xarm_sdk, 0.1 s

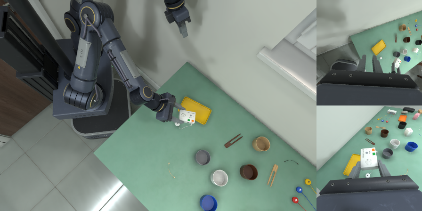R 486 -343 979, 75 -27 -61, -32 -95 4, 49. L 517 -42 1146, 36 -23 -91, 19 -93 31, 19. Base. Camera 303 -543 1786, 10 30 -95, 99 -13 7
right.set_servo_cartesian([486.1, -343.1, 978.6, 176.5, -52.5, -15.6])
right.set_gripper_position(382)
left.set_servo_cartesian([516.9, -42.4, 1146.2, 161.2, -16.9, 16.9])
left.set_gripper_position(146)
base.move(0.0, 0.0, 0.0)

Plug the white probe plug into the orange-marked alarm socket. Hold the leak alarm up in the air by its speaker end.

right.set_servo_cartesian([517.8, -319.4, 956.3, 180.0, -54.5, -21.9])
right.set_gripper_position(306)
left.set_servo_cartesian([517.2, -42.4, 1146.2, 161.3, -16.9, 16.9])
base.move(0.1, 0.1, 0.0)
